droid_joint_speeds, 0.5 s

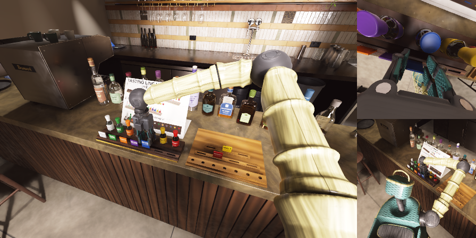R joints 111 27 64 102 106 71 -77, 725 -21 79, 0 0 -100, -57 -82 0, 43. Torso joints 674. Base. Head -16 36. Camera 135 -24 618, 78 -22 -59, -27 -96 0

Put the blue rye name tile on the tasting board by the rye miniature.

[-0.02, 0.00, -0.01, 0.00, -0.02, -0.02, 0.00, 0.72, 0.000, 0.000, 0.000, 0.000, 0.00, 0.00]
